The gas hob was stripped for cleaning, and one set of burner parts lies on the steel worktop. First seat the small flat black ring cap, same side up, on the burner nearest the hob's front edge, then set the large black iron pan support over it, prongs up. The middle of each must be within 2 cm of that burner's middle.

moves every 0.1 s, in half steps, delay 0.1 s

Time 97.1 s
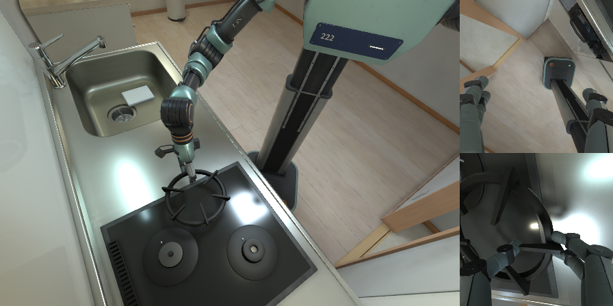C554 R492657335510597477462525589039t500472645i512528646m488528646e500608426 L667568335500600500403500522126t500575645i512426647m488426647e724493389

R583498441499506499500
R584498439499508499500
R584498437497508500500
R582498439497506500500
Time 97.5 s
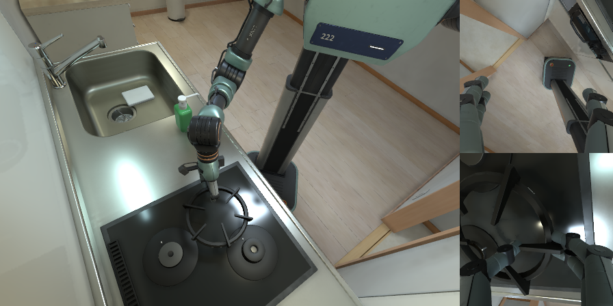C554 R510657321508597476467525591039t500472645i512528646m488528646e521616411 L667568335500600500403500522126t500575645i512426647m488426647e724493389

R583500438499506499500
R576504442
R571506448497504500500
R562508454497504500500
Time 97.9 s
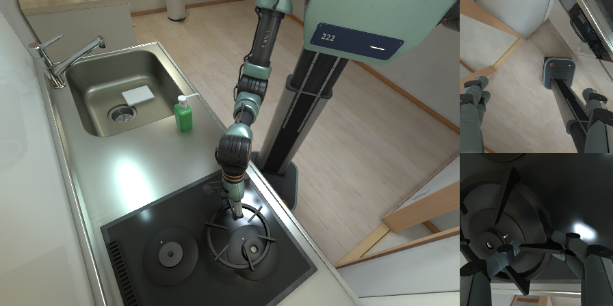C554 R527659307508597476470525592039t500472645i512528646m488528646e539615398 L668568335500600500403500522126t500575645i512426647m488426647e724493389

R548508466
R535504475
R517502488
hold
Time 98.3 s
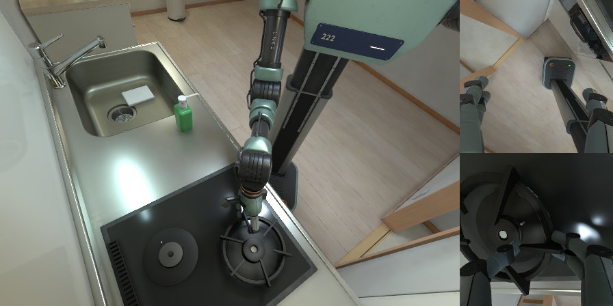C554 R535660301507597476471525592039t500472645i512528646m488528646e546613393 L668568335500600500403500522126t500575645i512426647m488426647e724493389

R499496504
hold
R500496503
hold
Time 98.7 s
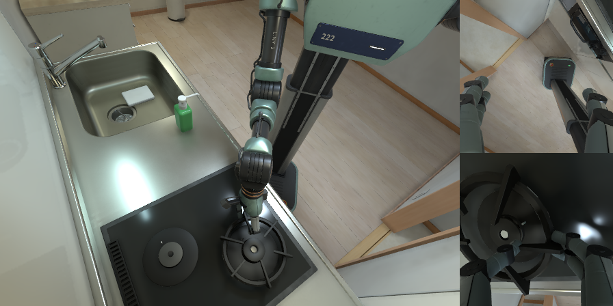C554 R535661301507597476471525592039t500472645i512528646m488528646e546613393 L668568335500600500403500522126t500575645i512426647m488426647e724493389

R499496501497502500500
R497498503
hold
hold
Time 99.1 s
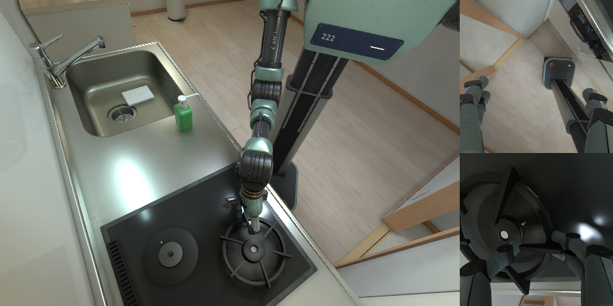C554 R535661301507597475472526593039t500472645i512528646m488528646e546613394 L668568335500600500403500522126t500575645i512426647m488426647e724493389

hold
R499508504500498497500
R499520504501498496500
R497524506
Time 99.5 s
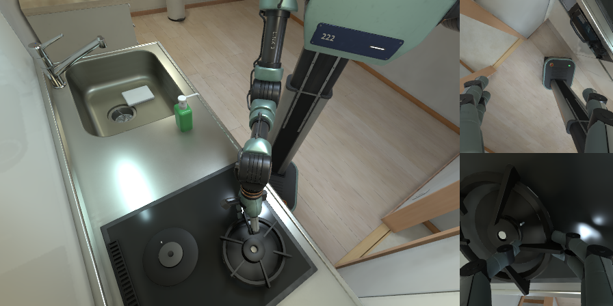C554 R535663302508597477471525593039t500472645i512528646m488528646e545613393 L668568335500600500403500522126t500575645i512426647m488426647e724493389

R497522506
R500518506
R500512503
R499506501
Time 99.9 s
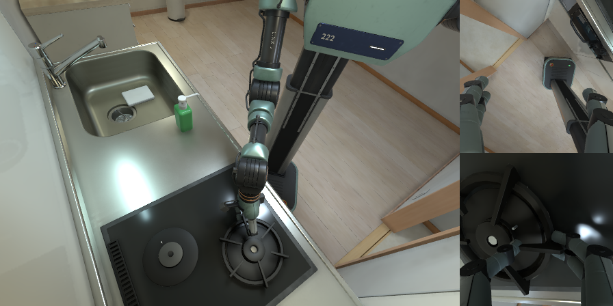C554 R535668302509597477471525593039t500472645i512528646m488528646e545614394 L668568335500600500403500522126t500575645i512426647m488426647e724493389

R499502501
hold
hold
R499500504500500500500t500516495i500488497m500488497
R499498504t500500501i500499500m500499500
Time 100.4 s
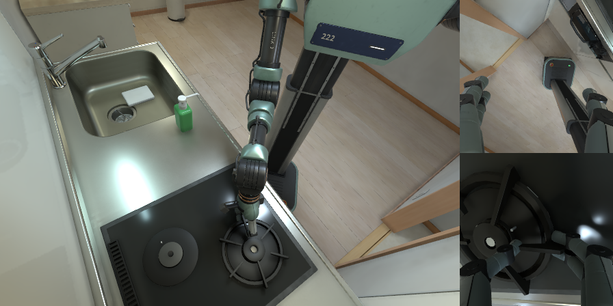C554 R535669302508597477471525593039t500472645i512528646m488528646e545613394 L668568335500600500403500522126t500575645i512426647m488426647e724493389

R497496506500500500500t500499500i500501500m500501500
R497494509t500498500i500503500m500503500
R497484509t500497499i500504500m500504500
R496470507t500493499i500508500m500508500
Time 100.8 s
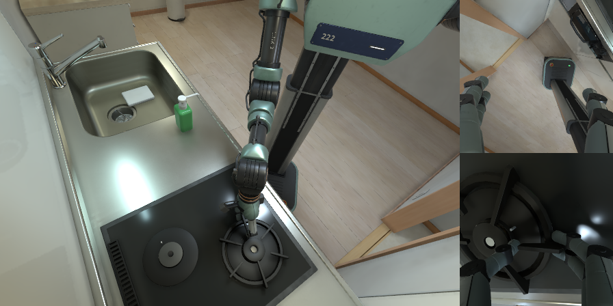C554 R535668303508597477471524593046t500467646i512530646m488530646e545614394 L668568335500600500403500522126t500575645i512426647m488426647e724493389

R496456510t500484499i500515500m500515500
R496444516t500478499i500520500m500521500
R494434527t500484500
R491430538t500492500i500510500m500510500
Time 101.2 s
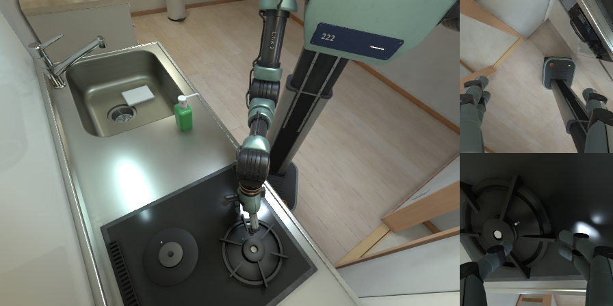C554 R534658305508597477471525593079t500450645i512546647m488547647e545614396 L668568335500600500403500522126t500575645i512426647m488426647e724493389

R489430547
R486436550
R487442546
R490454537
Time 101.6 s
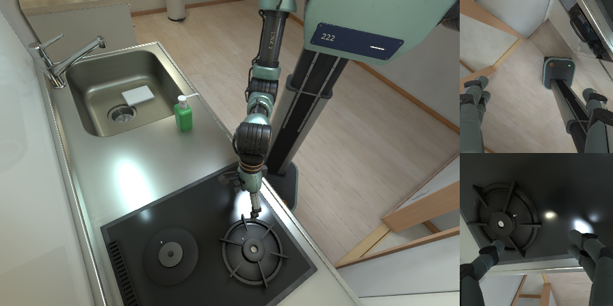C554 R532643315508597477471525593090t500446645i512552647m488553647e544616401 L668568335500600500403500522126t500575645i512426647m488426647e724493389

R494476521
R497492509
hold
hold
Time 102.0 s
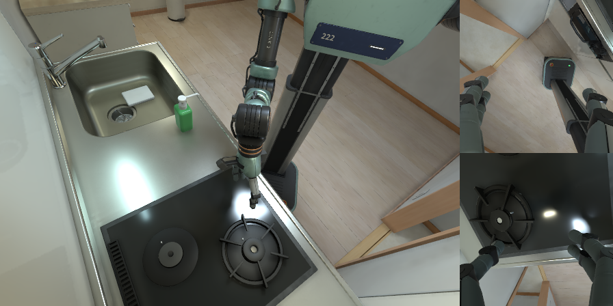C554 R531639318508597477471524593090t500446645i512553647m488553647e543616402 L668568335500600500403500522126t500575645i512426647m488426647e724493389

hold
hold
hold
hold
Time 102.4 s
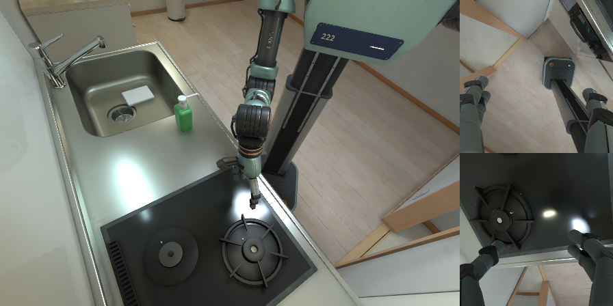C554 R531639318508597477471524593090t500446645i512553647m488553647e543616402 L668568335500600500403500522126t500575645i512426647m488426647e724493389

hold
hold
hold
hold
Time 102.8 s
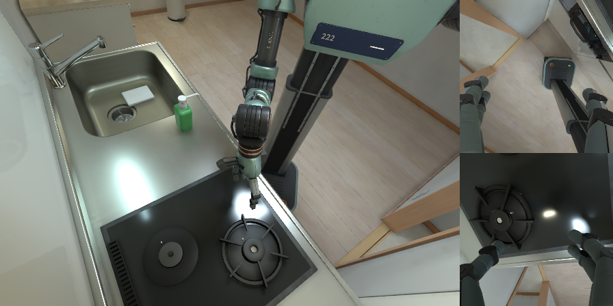C554 R531639318508597477471524593090t500446645i512553647m488553647e543616402 L668568335500600500403500522126t500575645i512426647m488426647e724493389

done
